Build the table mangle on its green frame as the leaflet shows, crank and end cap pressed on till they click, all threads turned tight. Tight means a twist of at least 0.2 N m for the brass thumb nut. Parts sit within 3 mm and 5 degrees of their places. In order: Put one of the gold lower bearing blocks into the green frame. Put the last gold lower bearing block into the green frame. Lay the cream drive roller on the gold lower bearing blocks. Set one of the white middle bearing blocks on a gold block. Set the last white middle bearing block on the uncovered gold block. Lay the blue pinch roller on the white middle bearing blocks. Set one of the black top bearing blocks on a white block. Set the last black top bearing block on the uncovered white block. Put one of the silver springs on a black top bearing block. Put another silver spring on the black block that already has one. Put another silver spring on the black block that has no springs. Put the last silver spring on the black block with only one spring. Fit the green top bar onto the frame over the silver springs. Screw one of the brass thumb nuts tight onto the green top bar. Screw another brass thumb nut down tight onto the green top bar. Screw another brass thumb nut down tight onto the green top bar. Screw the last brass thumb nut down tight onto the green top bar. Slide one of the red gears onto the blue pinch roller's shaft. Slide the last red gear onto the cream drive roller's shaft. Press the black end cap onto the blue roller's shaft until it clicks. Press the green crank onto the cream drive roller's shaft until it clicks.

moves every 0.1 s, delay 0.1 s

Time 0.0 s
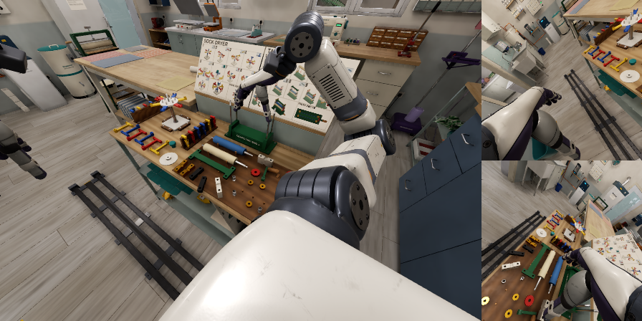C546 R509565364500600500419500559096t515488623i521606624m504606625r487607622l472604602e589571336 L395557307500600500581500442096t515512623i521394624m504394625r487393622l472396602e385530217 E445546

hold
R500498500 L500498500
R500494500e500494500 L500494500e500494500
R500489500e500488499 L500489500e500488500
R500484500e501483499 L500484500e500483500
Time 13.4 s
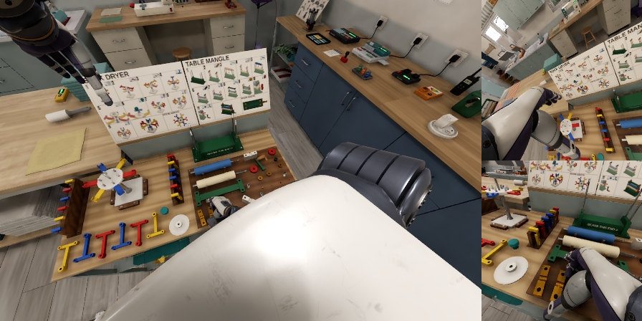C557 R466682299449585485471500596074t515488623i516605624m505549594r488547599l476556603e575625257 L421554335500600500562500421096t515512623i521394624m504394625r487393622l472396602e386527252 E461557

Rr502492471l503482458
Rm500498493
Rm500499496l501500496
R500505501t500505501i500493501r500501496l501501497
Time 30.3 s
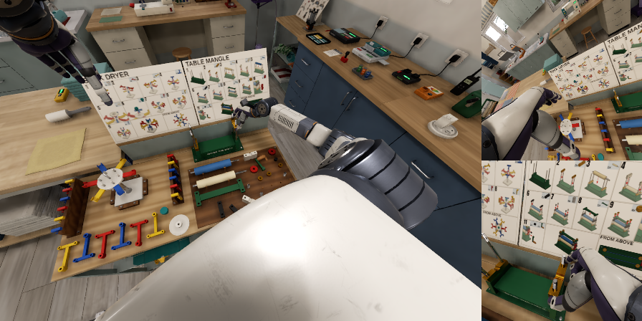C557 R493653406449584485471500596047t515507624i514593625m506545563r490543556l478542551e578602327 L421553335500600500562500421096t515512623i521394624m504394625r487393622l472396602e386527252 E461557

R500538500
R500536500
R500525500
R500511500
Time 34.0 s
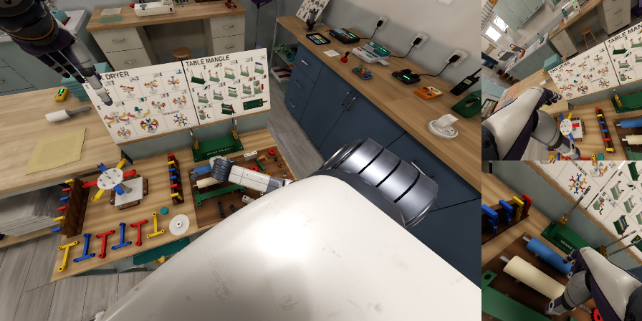C557 R469675345500600500470500595061t515495625i515599625m506544574r490540566l479539560e557630296 L421553336500600500562500421096t515512623i521394624m504394625r487393622l472396602e386527253 E461557

hold
hold
hold
Ri502501500m500500504
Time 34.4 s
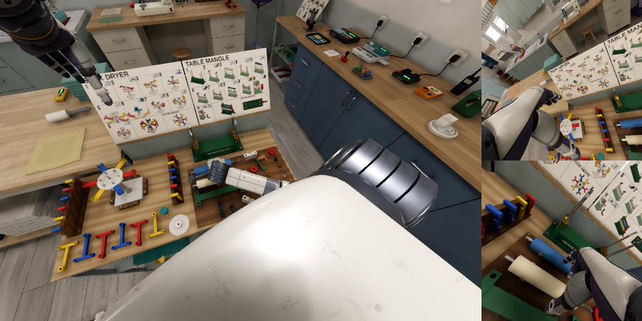C557 R469675344500600500470500595061t515495625i515599625m506544574r490540566l479539560e556630295 L421553335500600500562500421096t515512623i521394624m504394625r487393622l472396602e385527252 E461557

Rt500497500i504503500m499505523
Rt500495499i507506500m498528544
Rt500494498i507506499m498552544
Rt500495499m498554528
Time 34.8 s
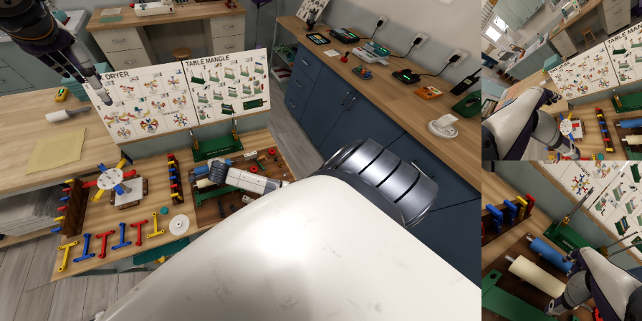C557 R469675344500600500470500595068t515492624i518602625m505548598r490540566l479539560e557630296 L421553335500600500562500421096t515512623i521394624m504394625r487393622l472396602e386527253 E461557

Rm503535508
Rm502518501
hold
hold
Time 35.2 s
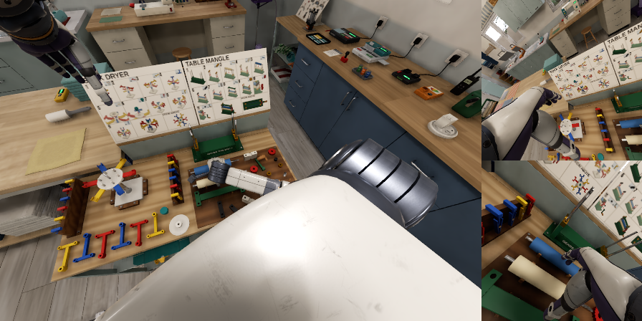C557 R469675344500600500470500595096t515487623i523606624m505602625r490540566l479539560e557630296 L421553335500600500562500421096t515512623i521394624m504394625r487393622l472396602e386527252 E461557

hold
hold
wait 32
R500507500t500517501i500484501m501488499
R500514500
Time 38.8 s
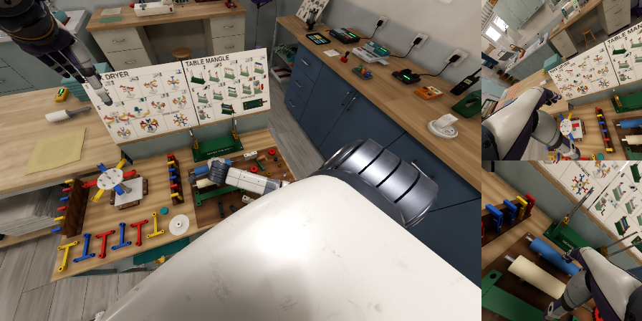C557 R469676344500600500470500595096t515490623i523602625m506604626r490540566l479539560e556630295 L421553335500600500562500421096t515512623i521394624m504394625r487393622l472396602e386527252 E461557

R500518500t500515501i500486501m500489500e500500500
R501519500t500512500i501489500m500487500
R501519501t500507500i501495500m500488500
R500518500t500506500i500496500m500489500
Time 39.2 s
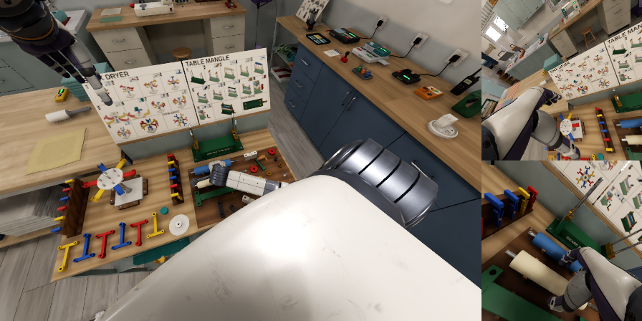C557 R469683344500600500470500595065t515508624i524586626m506589625r490540566l479539560e556630295 L421553335500600500562500421096t515512623i521394624m504394625r487393622l472396602e386527252 E461557

R500515500t500503500i500497500m500495500
R500512499t500504500m499500500
R500507499t500501500m500499500
Rt501504500i500498500m500497500
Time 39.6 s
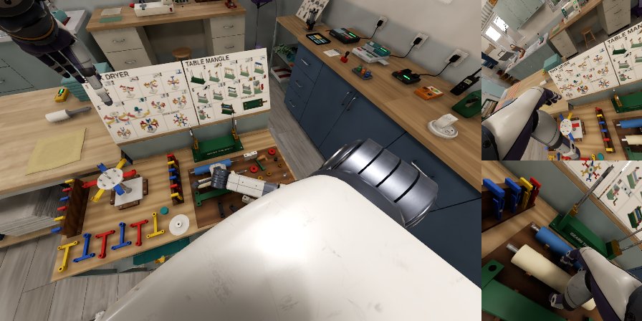C557 R469689344500600500470500595054t515513624i524582626m506582625r490540566l479539560e555630294 L421553335500600500562500421096t515512623i521394624m504394625r487393622l472396602e386527252 E461557

Rt500499500i500499500m500499500
hold
Rt500504500i500495500m500495500
Rm500495500
Ri500495500
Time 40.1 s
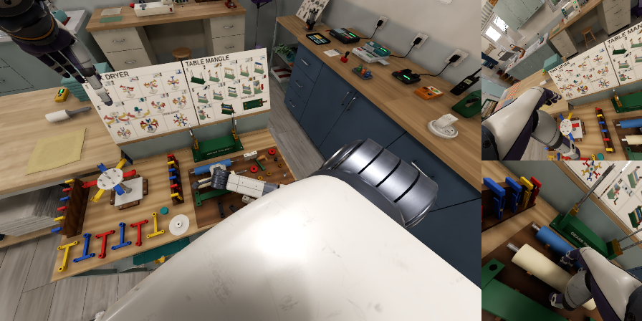C557 R469689344500600500470500595052t515513624i524580626m506580625r490540566l479539560e555630294 L421553335500600500562500421096t515512623i521394624m504394625r487393622l472396602e386527252 E461557

Rt500504500i500494500m500495500
Rt500504500i500494500m500495500
Ri500494500m500495500
Rt500499500i500498500m500499500
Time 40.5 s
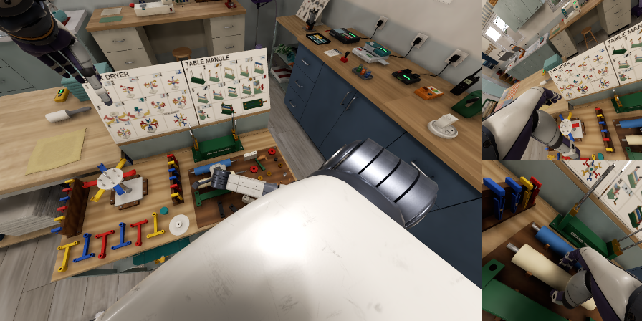C557 R469689344500600500470500595039t515519624i524573626m506573626r490540566l479539560e555630294 L421553335500600500562500421096t515512623i521394624m504394625r487393622l472396602e386527252 E461557

Rt500507499i499495499m500497499r500500499l500500499
Rt501515497i499492498m500493498r500500497l500500498
Rt501521495i499489497m500490497l501500497
R500498500r500500497
R500488501i499487498m500489497r500500497l501501497
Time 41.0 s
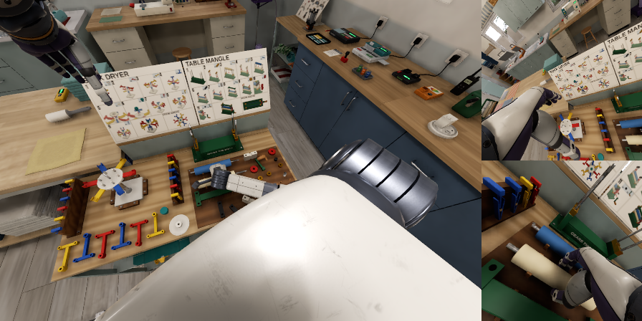C557 R469689344500600500470500595037t515521624i524573625m506573625r490540563l479539557e555630294 L421553335500600500562500421096t515512623i521394624m504394625r487393622l472396602e386527252 E461557

R500475502
R499463508r500500497l500500498
R498457515t502520496i498489497m499490497r500500497l500500498e499494518
R498455525e496492525
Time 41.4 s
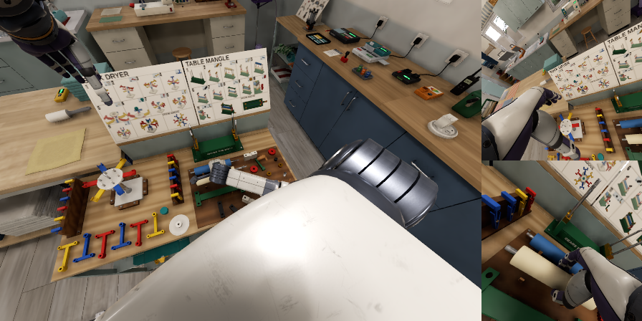C557 R469679346500600500470500595036t515520624i524571626m507572625r491540560l479539555e556630295 L421553335500600500562500421096t515512623i521394624m504394625r487393622l472396602e386527252 E461557

R498456531e493491527
R498457534r499501498l500501498
R497457533
R498457533
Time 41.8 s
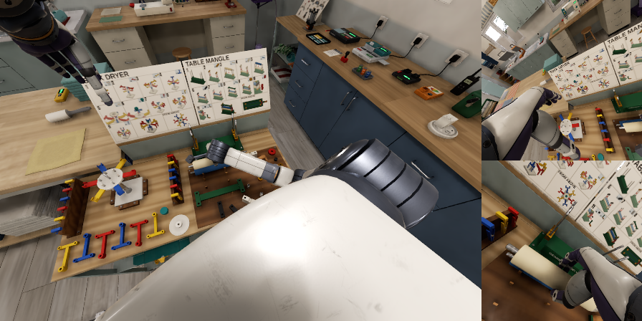C557 R468659361500600500470500595036t515520624i524571626m506572625r490541557l479540552e553625308 L421554335500600500562500421096t515512623i521394624m504394625r487393622l472396602e386527252 E461557

R498456533
R498456533t502521495m500491497r500502499l500501499
R498456533
R498457534
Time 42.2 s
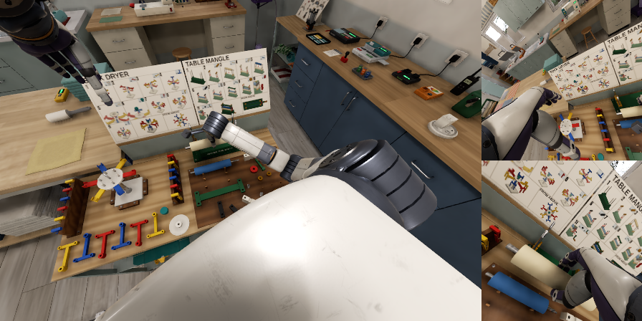C557 R468643373500600500470500595036t515520624i524571626m506572625r490542556l478541551e549621317 L421553335500600500562500421096t515512623i521394624m504394625r487393622l472396602e386527252 E461557

R498456534
R498458534e485477528
R498464535
R498492533
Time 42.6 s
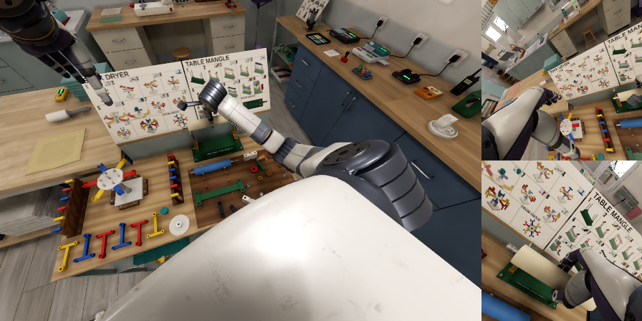C557 R467625388500600500470500595036t515520624i524571626m506572625r490542556l478541551e542613328 L421554335500600500562500421096t515512623i521394624m504394625r487393622l472396602e386527252 E461557

R498523527
R499542518
R499546510
R500547503
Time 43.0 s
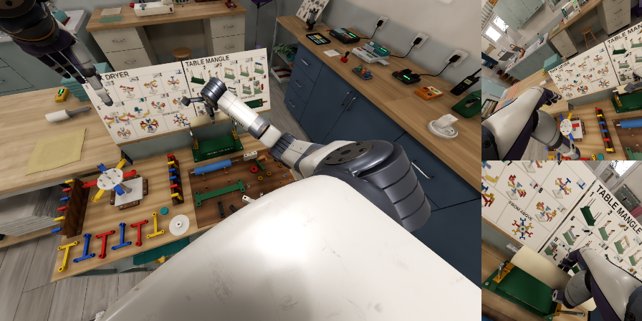C557 R466638398500600499470501595036t515520624i524571625m506572625r490542556l478541551e540612330 L421554335500600500562500421096t515512623i521394624m504394625r487393622l472396602e386527252 E461557

R500545500
R500544499
R500543498
R500535499
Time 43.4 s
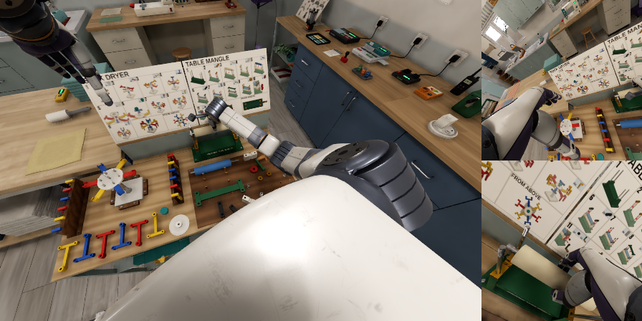C557 R466656399500600500470500595036t515520624i524571625m506572625r490542556l478541551e540616325 L421554335500600500562500421096t515512623i521394624m504394625r487393622l472396602e386527252 E461557

R500527499
R500514499
hold
hold
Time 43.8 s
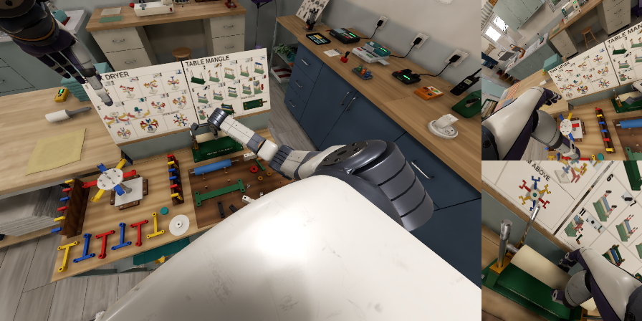C557 R466664399500600500470500595036t515520624i524571625m506572625r490542556l478541551e539617323 L421554335500600500562500421096t515512623i521394624m504394625r487393622l472396602e386527252 E461557

hold
R500506500500501499500
R500513500
R499516499
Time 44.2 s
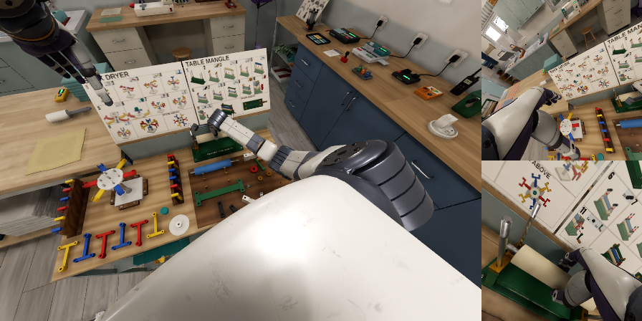C557 R466667399501600500471500596036t515520624i524571625m506572625r490542556l478541551e538618323 L421554335500600500562500421096t515512623i521394624m504394625r487393622l472396602e386527252 E461557

R500514499
R500508499
hold
hold
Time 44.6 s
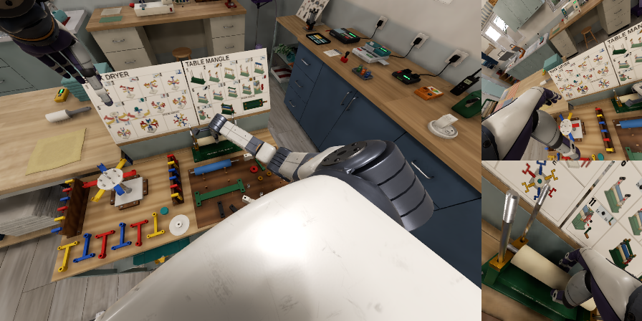C557 R466671399501600500471500596036t515520624i524571625m506572625r490542556l478541551e537618322 L421554335500600500562500421096t515512623i521394624m504394625r487393622l472396602e386527252 E461557

hold
R500499500
R500500500t501511498i500495499m500495499
Rt499500500i500499500m500499500
Rt500498500i500502500m500502500
Rt500496500i500504500m500504500
Rt500492500i500510500m500509500r500499502l500499501
Rm500508500r500497503l500498505
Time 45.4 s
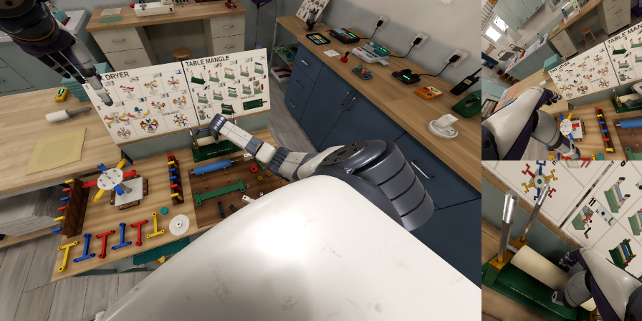C557 R466671399500600500471500596043t515517625i524575626m506575626r490542556l478541551e537618322 L421554335500600500562500421096t515512623i521394624m504394625r487393622l472396602e386527252 E461557

Rt500496500i500505500r500498506l501498505
Rr500499504l501498504
R500494500t500501500r500500503l501500504
R500482500r500500502l500500504e506497506
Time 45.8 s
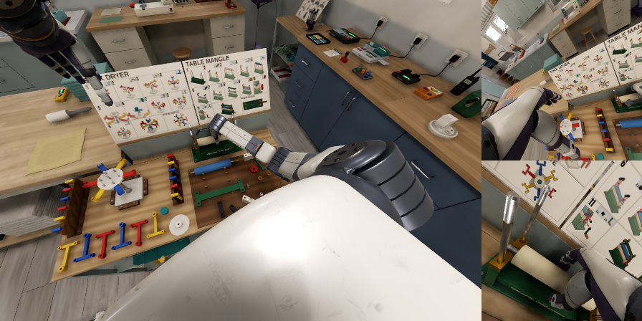C557 R466671399500600500471500596055t515511625i524581626m506582626r490540561l479539556e537618322 L421554335500600500562500421096t515512623i521394624m504394625r487393622l472396602e386527252 E461557

R504472498500499501500r500500502
R511468495499497502500r500500502
R518477484496494503500r500500502
R523494470495491505500r500500502
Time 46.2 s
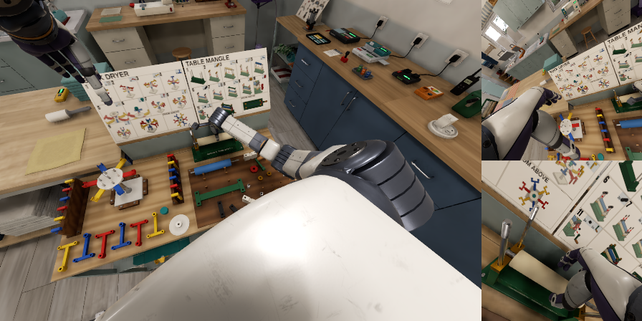C557 R469659397498600499468500595055t515512625i524581626m506582626r490540564l478539560e546617324 L421553335500600500562500421096t515512623i521394624m504394625r487393622l472396602e386527252 E461557

R525507459494488506500
R525511455494487506500
R525511455493488507500
R525512454493488507500
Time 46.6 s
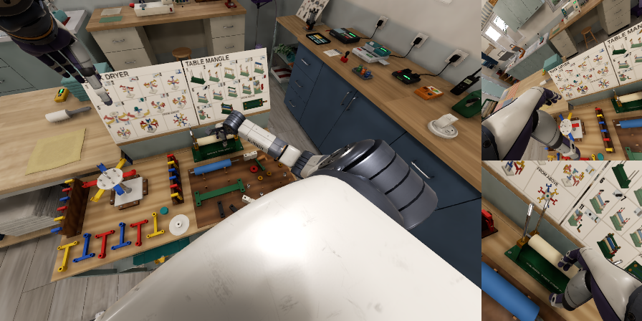C557 R478661380491599491452504588055t515512625i524581626m506582626r490540566l478539560e565619315 L421553335500600500562500421096t515512623i521394624m504394625r487393622l472396602e386527252 E461557

R525511455493488507500
R524511456494487507500
R525512455493487507500
R525512455493488507500
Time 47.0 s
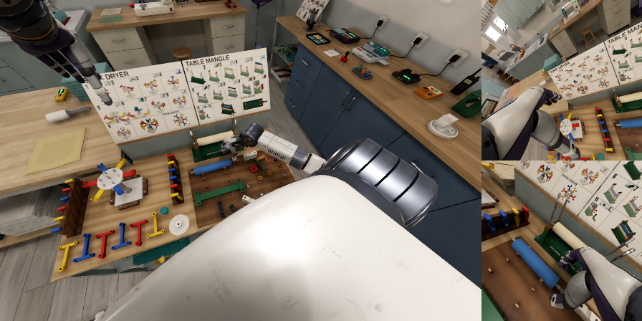C557 R487665363484597481439505579055t515512625i524581626m506582626r490540566l478539560e580616308 L421553335500600500562500421096t515512623i521394624m504394625r487393622l472396602e386527252 E461557

R525511456493488507500
R525511455494488507500
R524511456494488507500
R524512455493488507500
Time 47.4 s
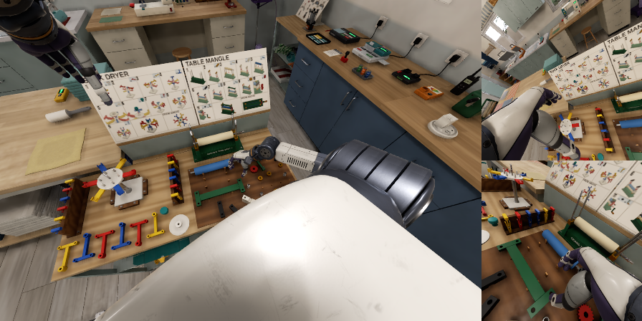C557 R497670343479593470425505566055t515512625i524581626m506582626r490540566l478539560e595607302 L421553335500600500562500421096t515512623i521394624m504394625r487393622l472396602e386527252 E461557

R524511456493488506500
R524511456494488506500
R521509463495489506500
R516508471496492505500
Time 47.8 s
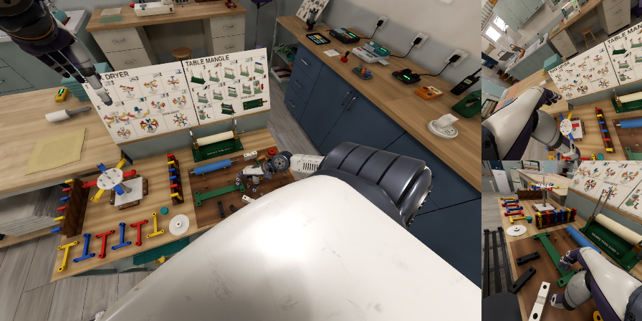C557 R508675321477587457413502550055t515512625i524581626m506582626r490540566l478539560e607595299 L421553335500600500562500421096t515512623i521394624m504394625r487393622l472396602e386527252 E461557

R509505482497495503500
R504502492
R501500499499499500500
hold
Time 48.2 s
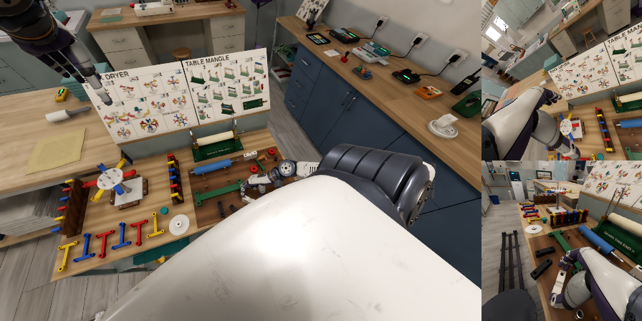C557 R512676315476585453410500545055t515512625i524581626m506582626r490540566l478539560e608595297 L421553336500600500562500421096t515512623i521394624m504394625r487393622l472396602e386527253 E461557

hold
Ri499501500m500499500
Rt500495501i498507501m499488495
Rt500486501i495516501m498470479
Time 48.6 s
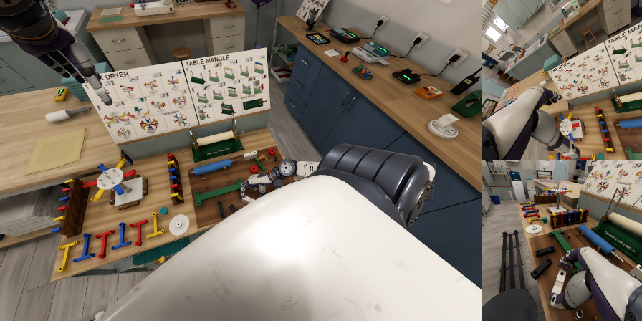C557 R512676315477585452410500544055t515512625i523582626m506581625r490540566l478539560e608595297 L421553335500600500562500421096t515512623i521394624m504394625r487393622l472396602e386527252 E461557

Rt500479499i494518499m499465461
Rt501481498i494516497m501476457
Ri496509497m502490470
Rm501499488
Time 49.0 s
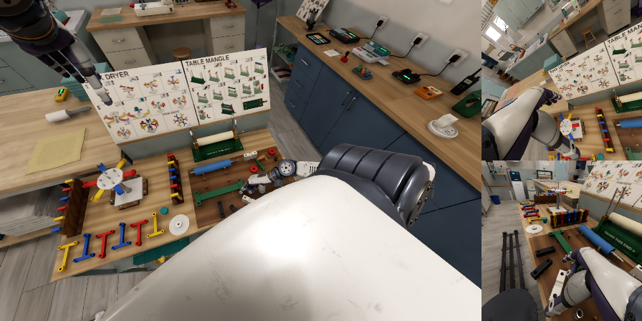C557 R512676315477585452410500544069t515490624i517603625m506545583r490540566l478539560e608595297 L421553335500600500562500421096t515512623i521394624m504394625r487393622l472396602e386527252 E461557

Rm500499495
Rm500500498
hold
hold
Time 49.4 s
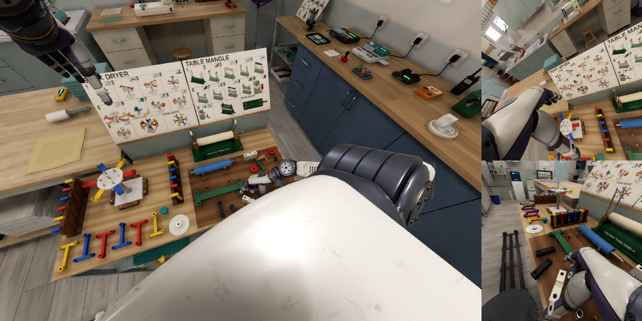C557 R512676315477585452410500544070t515488623i516603625m506544575r490540566l478539560e608595297 L421553335500600500562500421096t515512623i521394624m504394625r487393622l472396602e386527252 E461557

hold
hold
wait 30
R499510500t499507502i499495501
R499520501
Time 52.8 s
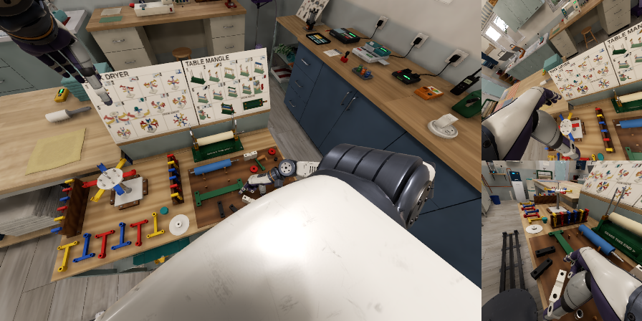C557 R512678315477585452410500544069t515489623i515602625m506544574r490540566l478539560e607596296 L421553335500600500562500421096t515512623i521394624m504394625r487393622l472396602e386527252 E461557

R499522501i500498501
R499519501t500508501i500499500m500500499l500500499
R500512501t500501500i500503499m500499500l501500500
Rt500505501i500499500m500500499l500500499
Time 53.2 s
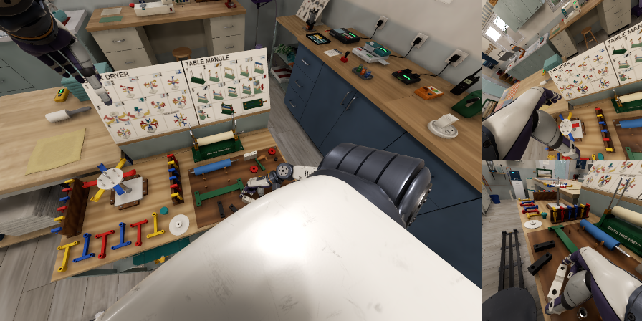C557 R511685315477585452410500544056t515498625i515594627m506544574r490540566l479539559e603602294 L421553335500600500562500421096t515512623i521394624m504394625r487393622l472396602e386527252 E461557

Rt500504501i500499500m500500497r500501498l500500498
Rm500500497r500500497
Rm500500497l501501498
Rt501505501i499500500m500500497r500500497l501501498
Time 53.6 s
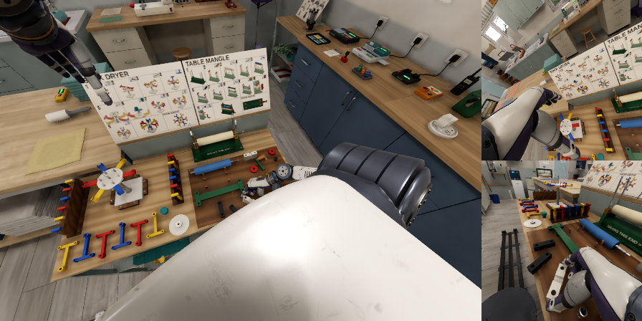C557 R511685315477585452410500544053t515499626i515592628m506543571r490540564l478539557e603602294 L421553336500600500562500421096t515512623i521394624m504394625r487393622l472396602e386527253 E461557

R500498500t500506501i500499500l501501498
R498488501t500507501i500498500m500500497r500501498l500500498
R495476505500501500500i501495501m500500497r500501498l500500498
R488470515500505500500t500506500i500493501m500500497r500501497l500500498
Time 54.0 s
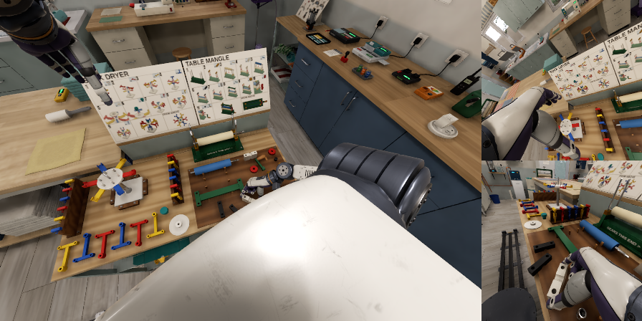C557 R510680316476585453411500545050t515503626i515592627m506544567r490541561l479540555e605599296 L421553335500600500562500421096t515512623i521394624m504394625r487393622l472396602e386527252 E461557

R480468525500508500500t500507500i500491501m500500497l500501498
R474468532500509500500t500508500i500491501m500501498r500501497l500501498
R471470534500510500500m500501498l500501498
R471470534500511500500t501510500m500501498
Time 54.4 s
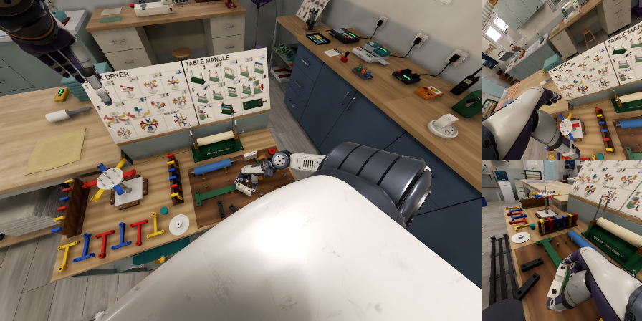C557 R502669327472585455416500554050t514502626i515590628m506544565r490542558l478541553e604596302 L421553335500600500562500421096t515512623i521394624m504394625r487393622l472396602e386527253 E461557

R471470534500511501500r499501499
R471470534500511501500r499501499
R471470534500510500500i501491500
R471470534500510500500
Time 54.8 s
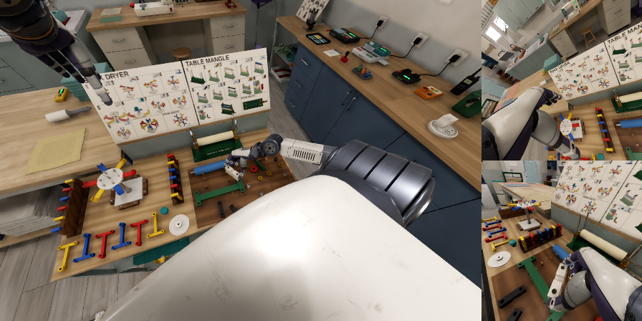C557 R490656341465585460425500566050t515503625i515590628m506545563r490543557l478541552e599600308 L421553336500600500562500421096t515512623i521394624m504394625r487393622l472396602e386527253 E461557

R471471534500511500500
R471471534501511500500t501511500i500492500
R472471533501510500500
R471471533500510500500
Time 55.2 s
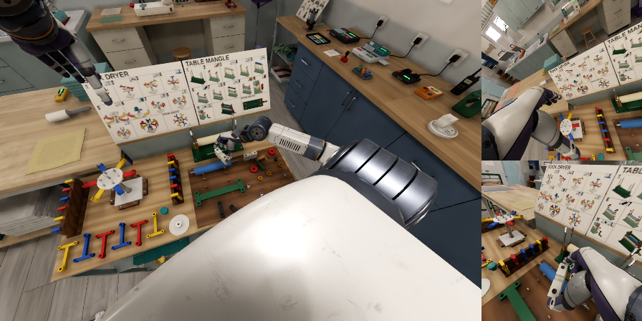C557 R476642358459585467437500578049t515504625i515590627m506545563r490543556l478541551e585607316 L421553335500600500562500421096t515512623i521394624m504394625r487393622l472396602e386527252 E461557

R471471533500511500500i500489500l500500499
R470472534500511500500
R468475534501511500500
R464481533501511500500t500512500i501488500
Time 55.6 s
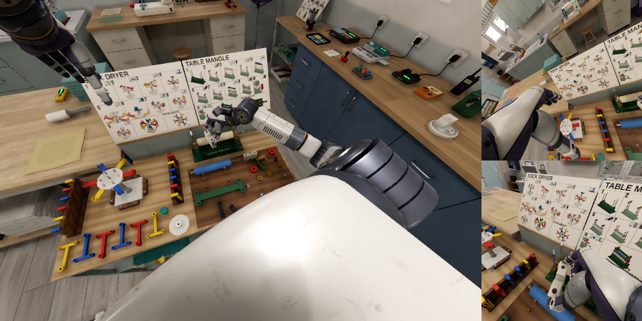C557 R463631373454585473450500587049t515504625i515590626m506545563r490543556l478541551e568610324 L421553335500600500562500421096t515512623i521394624m504394625r487393622l472396602e386527252 E461557

R461486532501511500500
R458493531500511500500
R459499528500511500500
R466503521501509500500
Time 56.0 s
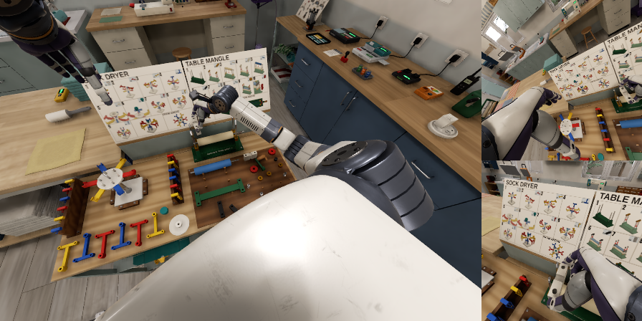C557 R446627386450585481465501593049t515504625i515590626m506545563r490543556l478541551e547611330 L421553335500600500562500421096t515512623i521394624m504394625r487393622l472396602e386527252 E461557

R476504514501506500500
R488502507
hold
R500500500
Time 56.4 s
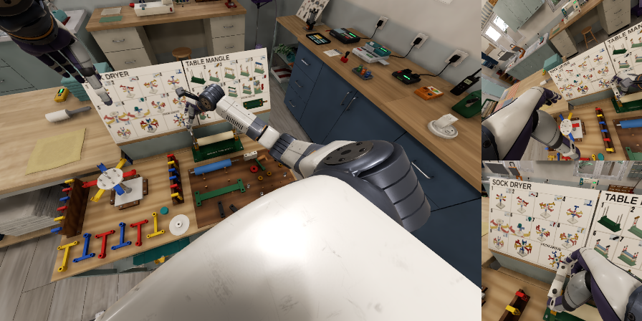C557 R440628390450585484469500595049t515504625i515590626m506545563r490543556l478541551e539611331 L421553335500600500562500421096t515512623i521394624m504394625r487393622l472396602e386527252 E461557

hold
R500501500
R500504500
R500507501
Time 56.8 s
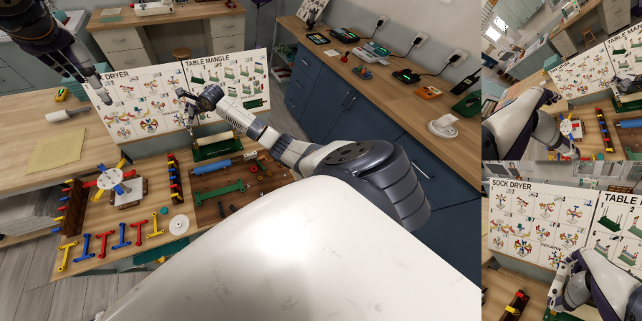C557 R440629390449585484469500595049t515504625i515590626m506545563r490543556l478541551e539611331 L421553335500600500562500421096t515512623i521394624m504394625r487393622l472396602e386527252 E461557

R500509500
R501508500
R500505500
hold
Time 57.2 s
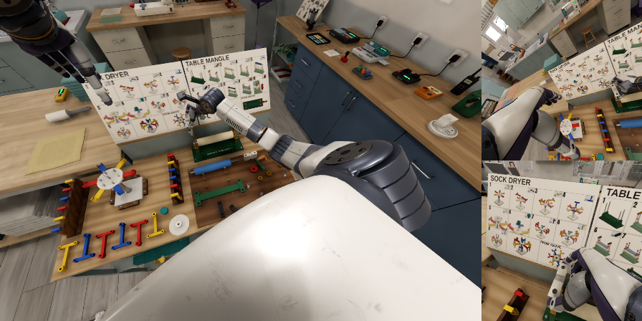C557 R440632390449585484469500595049t515504625i515590626m506545563r490543556l478541551e539612330 L421553335500600500562500421096t515512623i521394624m504394625r487393622l472396602e386527252 E461557

hold
hold
R500517500
R501535500
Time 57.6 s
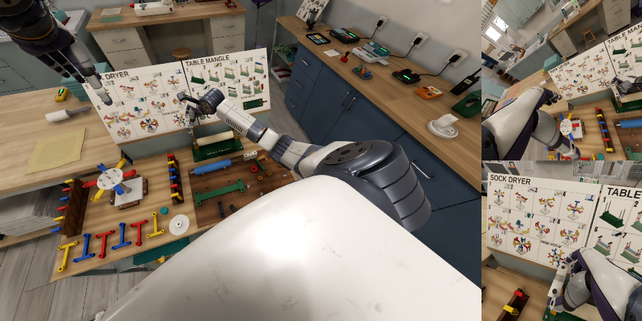C557 R439634391449585484469500595049t515503625i515589626m506545563r490543556l478541551e539612330 L421553336500600500562500421096t515512623i521394624m504394625r487393622l472396602e386527253 E461557

R501546500
R500546500
R500548500
R500543500500500500500
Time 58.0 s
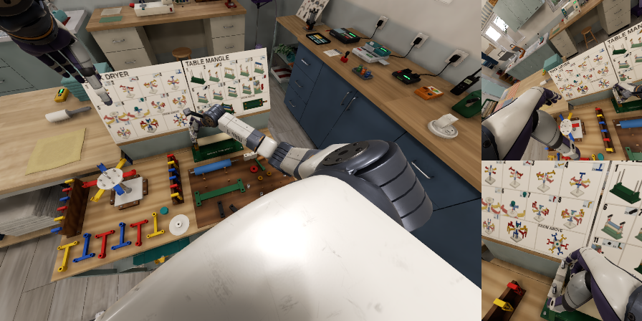C557 R440654390450585484469500595049t515503625i516589626m506545563r490543556l478541551e538616325 L421553335500600500562500421096t515512623i521394624m504394625r487393622l472396602e386527252 E461557

R500530500
R500513500
hold
hold
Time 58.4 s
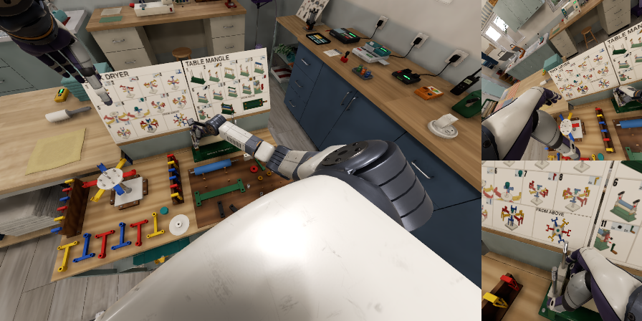C557 R440662390450585483469500595049t515503625i516589626m506545563r490543556l478541551e537617324 L421553335500600500562500421096t515512623i521394624m504394625r487393622l472396602e386527252 E461557

R500500500
hold
Rt500510500i500492500
Rt500503500i500497500
Rt500499500i500501500
Rt500497500i500503500
Rt500496500i500504500
hold
